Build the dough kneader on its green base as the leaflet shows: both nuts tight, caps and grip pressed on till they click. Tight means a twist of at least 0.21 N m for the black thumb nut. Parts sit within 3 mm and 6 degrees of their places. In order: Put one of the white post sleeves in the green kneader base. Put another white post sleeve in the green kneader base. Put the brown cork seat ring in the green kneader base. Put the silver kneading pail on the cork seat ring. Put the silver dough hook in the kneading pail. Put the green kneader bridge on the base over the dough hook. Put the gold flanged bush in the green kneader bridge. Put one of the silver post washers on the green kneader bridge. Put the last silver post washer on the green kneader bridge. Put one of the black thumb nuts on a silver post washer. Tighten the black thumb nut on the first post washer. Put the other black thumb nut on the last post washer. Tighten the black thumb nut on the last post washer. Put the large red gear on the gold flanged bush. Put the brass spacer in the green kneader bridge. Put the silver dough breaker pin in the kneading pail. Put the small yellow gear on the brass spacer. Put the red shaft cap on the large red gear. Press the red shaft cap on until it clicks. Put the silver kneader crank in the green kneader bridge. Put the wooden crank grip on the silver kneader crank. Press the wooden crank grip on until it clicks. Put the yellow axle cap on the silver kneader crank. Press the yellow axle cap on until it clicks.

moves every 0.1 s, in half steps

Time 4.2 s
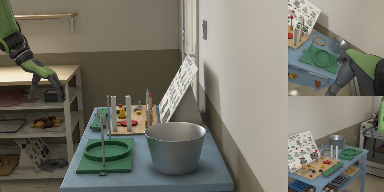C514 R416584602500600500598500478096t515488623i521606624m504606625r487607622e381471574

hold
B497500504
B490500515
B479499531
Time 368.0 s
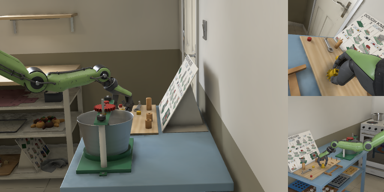C514 R473632718500600500584500554024t515528625i523568625m507567625r490540566e389582669

Rm500495500
Rt500505500i500496500m500495500
Rt500499500m500499500
Ri500496500
Rt500505499i500500499m499497499
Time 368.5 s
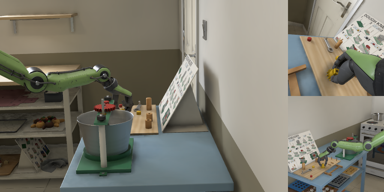C514 R473631718500600500584500554020t515528625i524564625m507564626r490540566e389582669

Rt501511497i500499499m499495498r500500498
Rt501512497r500500497
Ri499497499m500495498
Rt500508498i499496499r500500497
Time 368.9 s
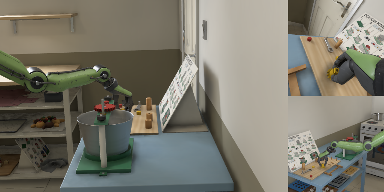C514 R473632718500600500584500554017t516532624i524565625m506563625r490540563e389582669

Rr500500497
hold
Rr500500497
R500490500t500509497
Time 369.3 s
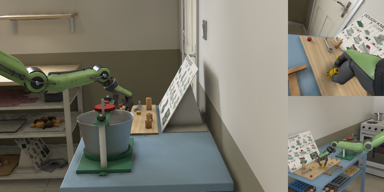C514 R473631718500600500584500554017t515532624i524565625m506563625r490540559e389582669

R500474500r500501497
R499456502i499495499m500494498
R499442502500498500500
R500442500t500510498r500501499
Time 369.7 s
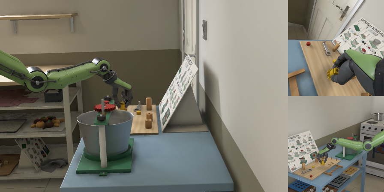C514 R473622718500600500584500554017t515531624i523564625m506562625r490541557e389581670

R500452500
R500470500r500501499
Rt501511497r500501499
hold
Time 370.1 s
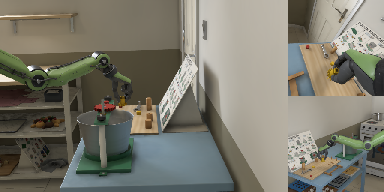C514 R473617718500600500584500554017t515532624i523565625m506562625r490542556e389580670

hold
R500498500r500501500 B500500496
B500500482
B500500464
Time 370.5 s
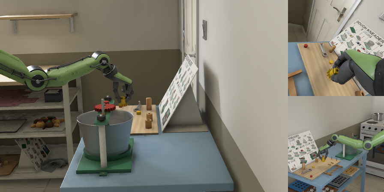C514 R474617713500600500585500552017t515532624i523565625m506563625r490543556e389580669

R500500496 B500500447
B500500438
R499500497 B500500435
B500500440
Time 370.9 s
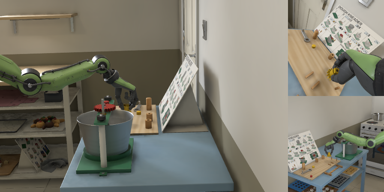C514 R479617680500600500593500536017t515532624i523565625m506563625r490543556e388580653

B500500452
B500500469
R501500503 B500500487
R501500506
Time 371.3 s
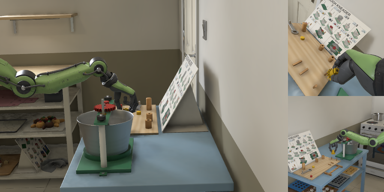C514 R479617666500600500596500528017t515532624i523565625m506563625r490543556e386580644

hold
hold
hold
R500496500
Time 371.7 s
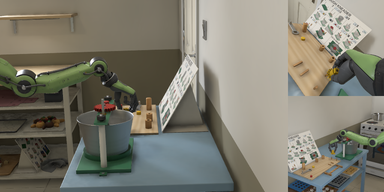C514 R479617667500600500596500529017t515532624i523565625m506563625r490543556e386580645

R499472502
R499444502
R500414500
R500398500
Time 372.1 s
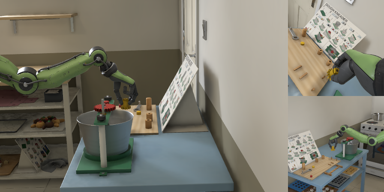C514 R479603667500600500596500529017t515532624i523565625m506563625r490543556e388577645

R502388497
R499388490500502500500
R498394470500508500500
R497404448500514500500
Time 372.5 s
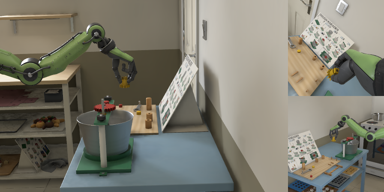C514 R479581663500600500597500525017t515532624i523565625m506563625r490543556e393569645

R497428422499520502500
R495454404499526502500
R492476393500530500500
R488490388500532500500
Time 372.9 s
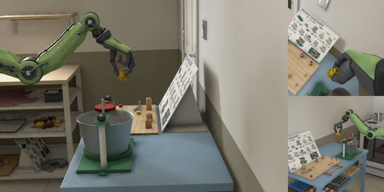C514 R478572643500600500600500506017t515532624i523565625m506563625r490543556e396566635

R484498388500532500500
R480500387499532502500
R474502388499534502500
R470500388500536500500
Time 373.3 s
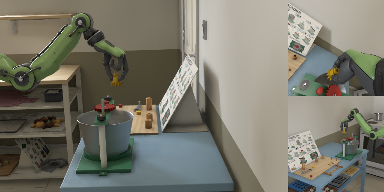C514 R473572620500600500598500482017t515532624i523565625m506563625r490543556e394570622

R465500392500536500500
R461500394500536500500
R462500404499534502500
R465502421499528502500
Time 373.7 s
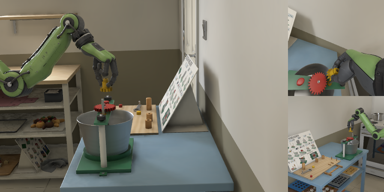C514 R466572599500600500591501458017t515532624i523565625m506563625r490543556e390572608

R477510450498518499500
R488520478498510499500
R496516495
R500508500499500502500
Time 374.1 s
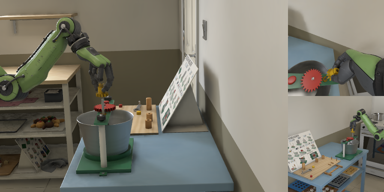C514 R464575594500600500588500452017t515532624i523565625m506563625r490543556e387575604

hold
R500498500
hold
hold
hold
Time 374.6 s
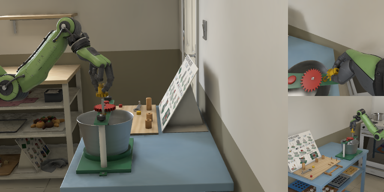C514 R464575594500600500588500452017t515532624i523565625m506563625r490543556e387575604

R500508500500502500500
R500516500
R500518500501502498500
R502512501501502498500t499511497i499494499m500493497
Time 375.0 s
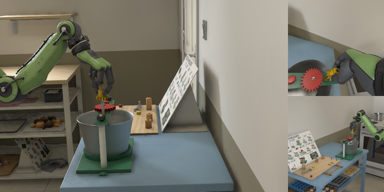C514 R464578594500600500587500451017t515532624i523565625m506563625r490543556e386576604

R499510502
R499508502
hold
R500502500
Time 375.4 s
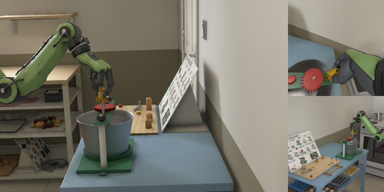C514 R464579594500600500587500451017t514531624i523564625m506562625r490543556e385577604

hold
Rt502511497
R500500500
R500512500
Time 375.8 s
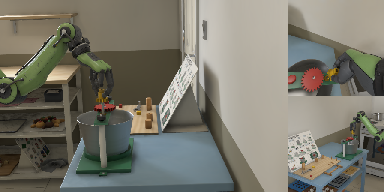C514 R464579594500600500587500451017t515531625i523564625m506562625r490543556e385577604

R499524502
R499530502
R500528500
R500526500
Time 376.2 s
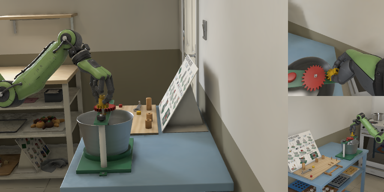C514 R464585594500600500587500451017t515531625i523564625m506562625r490543556e383580604

R499526502
R499524502
R500518500
R500510500
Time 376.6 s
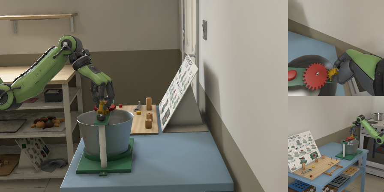C514 R464590594500600500587500451017t515531625i523564625m506562625r490543556e381583604

R499504502
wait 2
Rt501508498i499496499m500495499
Rt500503499i500499499m500498499
Rt500499500i500501500m500501500
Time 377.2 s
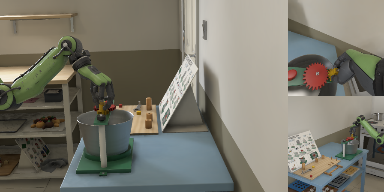C514 R464590594500600500587500451018t515531625i523565625m506563626r490543556e381583604

Rt500498500i500502500m500502500
Rt500497500i500503500m500503500
Rt500496500i500504500m500504500
Rt500491500i500509500m500510499r500498504
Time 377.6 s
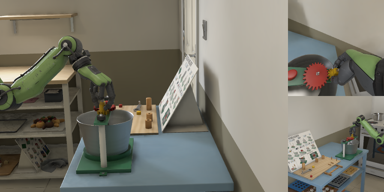C514 R464590595500600500587500451026t514527625i524569625m506567626r490543556e381583604

Ri500506500m500508500r500497506
Ri500503500m500505500r500497507
Rr500499506
Rr500500504
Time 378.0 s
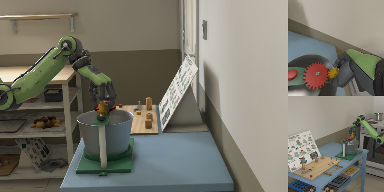C514 R464590595500600500587500451038t514520625i523573625m506574625r490540564e381583604

hold
R500496500r500500501
R500484500r500500501
R500468500499498502500
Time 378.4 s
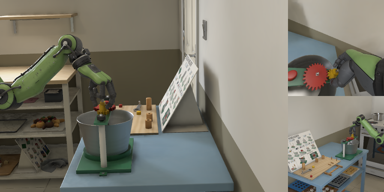C514 R464588595500600500587500451038t514520625i523573625m506574625r490540566e382583604

R500452500
R500446500
R500452500
R500464500
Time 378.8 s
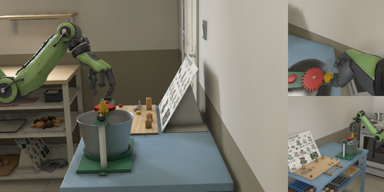C514 R464578594500600500588500452038t514520625i523573625m506574625r490540566e386577604

R500478500500500500500
hold
hold
hold
B501500503
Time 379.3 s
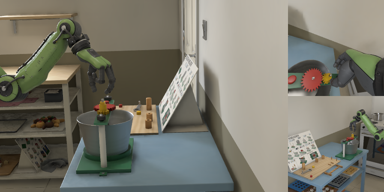C514 R464576594500600500588500452038t514520625i523573625m506574625r490540566e387576604

B502500513
B505500527
R502502504 B508500542
R504502505500498500500 B511501554
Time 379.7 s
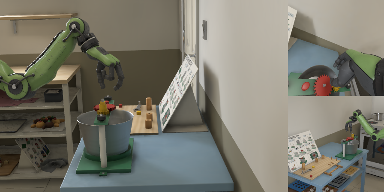C514 R472576610500600500592500460038t514520625i523573625m506574625r490540566e393576610

R504502505 B512501565
B514501571
R499498502 B515501575
B515501576
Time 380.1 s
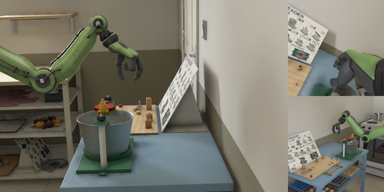C514 R487576649500600500598500480038t514520625i523573625m506574625r490540566e408576632

B514501575
B513501570
B512501563
B510501552
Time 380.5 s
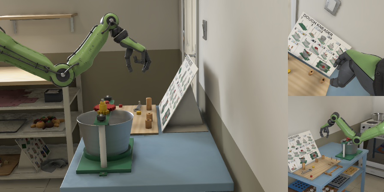C514 R492576687500600500600500500038t514520625i523573625m506574625r490540566e419576656

B508500540
R499500497 B505500526
B502500512
R499498494
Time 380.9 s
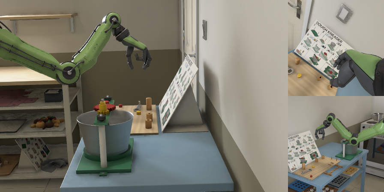C514 R493576700500600500600500507038t514520625i523573625m506574625r490540566e422576667

R498498496500500500500
hold
R501500503
hold
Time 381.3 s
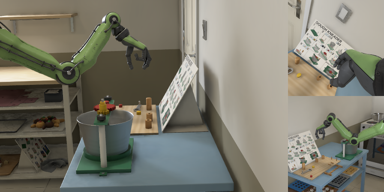C514 R493576699500600499600500506038t514520625i523573625m506574625r490540566e422576667

hold
hold
R495504526500490500500t501502500m500499500
R492510554500480500500t501507499i500498500m500497499r500500499
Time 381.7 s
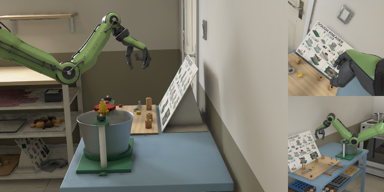C514 R492577703500600500599500511037t515521625i523573625m506573625r490540566e422576668

R483516582500472500500t501504500i500497500m500496500r500499500
R478520598500468500500t500503500i500498500m500498500r500499500
R473520606500464500500t500506499i500497500m500497500r500500498
R469520608500464500500t500501500i500499500m500499500r500501500
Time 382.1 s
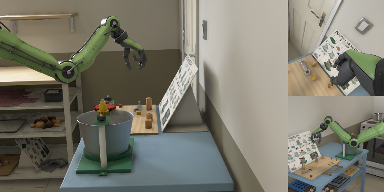C514 R487581722500600499594501534027t515527624i523570625m506569625r490540565e418576679

R464520608500464500500t500498500i500499500
R460522607500466500500
R455520604502468501500r500500501
R451524599502468501500t500499500
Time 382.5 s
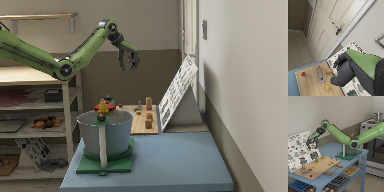C514 R479585744499600499583501556030t515524624i523569625m506569625r490541566e412575691

R450534594501468498500
R451550587501472498500
R458570573502478501500
R466586557500482500500
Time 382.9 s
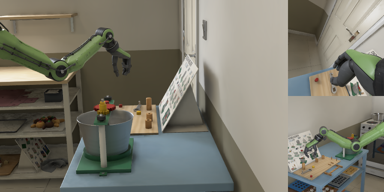C514 R470597761499600499571501571030t515524624i523569625m506569625r490541566e405577699

R477602535500488500500
R487606520
R494602506
R497590501
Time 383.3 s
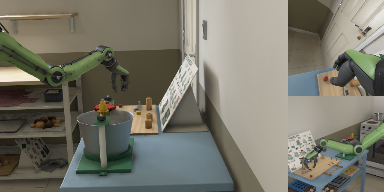C514 R467619764499600499568501573030t515524624i523569625m506569625r490541566e400583698

R500568500
R500546500
R500522500
hold
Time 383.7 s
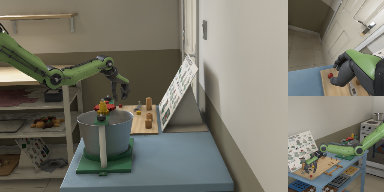C514 R467627764500600499568501573030t515524624i523569625m506569625r490541566e398585697

hold
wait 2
R503518499500502500500
R503534499
R501540498
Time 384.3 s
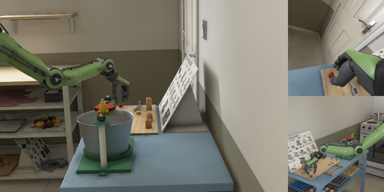C514 R468630764499600499569501573030t515524624i523569625m506569625r490541566e399585697

R500534500
R500522500
hold
hold
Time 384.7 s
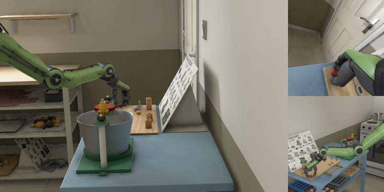C514 R468635764500600499569501573030t515524624i523569625m506569625r490541566e399585697

hold
Rt500504500i500495500m500495500
hold
Rt500504500i500495500m500495500
Rt500504500i500495500m500495500
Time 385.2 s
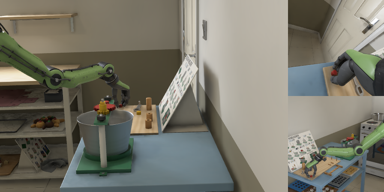C514 R468635764500600499569501573022t515528624i523565625m506564625r490541566e399585697

Rt500504500i500495500m500495500
Rt500504500i500495500m500495500
Rt500504500i500495500m500495500
Rt500502500i500495500m500495500
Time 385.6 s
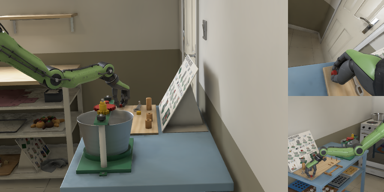C514 R468635764500600499569501573013t515531624i524560626m506559626r490541566e399585697

Rt500501500i500499500m500499500
Rt500505499i499498499m500499499r500500499
Rt501511497i499497498m500497498r500500497
Rt501513496i499495498m500495497
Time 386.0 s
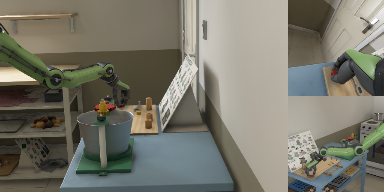C514 R468635764500600499569501573012t515532625i523559626m506558625r490541565e399585697

Rr500500497
Ri499493498m499494498r500500497
Rm499494498
Rr500500497
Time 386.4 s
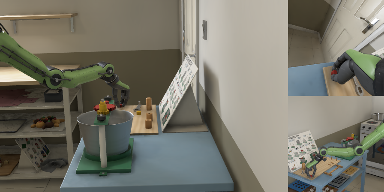C514 R468635764500600499569501573010t515533624i524558625m506557625r490541561e399585697

hold
R500492500r500501497
R500476500
R500466500
